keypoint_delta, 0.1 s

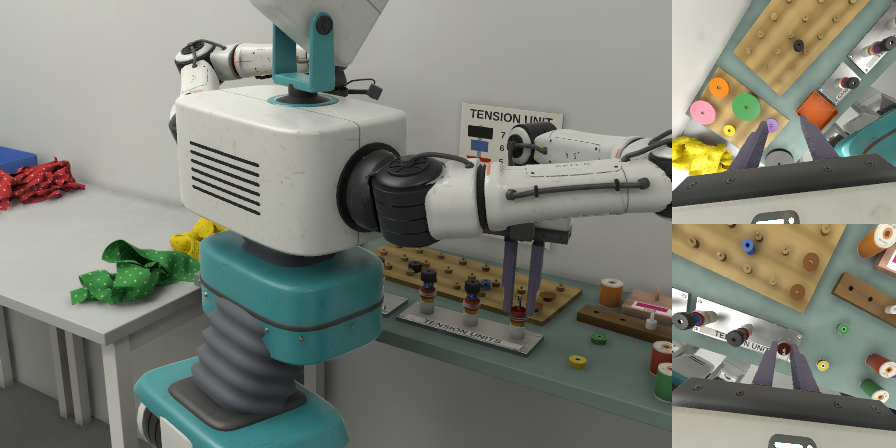R 290 523 1130, 0 100 0, 92 0 -38, 23. L -11 433 1421, 0 100 -1, 23 -1 -97, 60. Base. Camera 585, 0 33 95, 100 0 0

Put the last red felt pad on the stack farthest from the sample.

R500503500491500503509500496 L500500500 B500500500
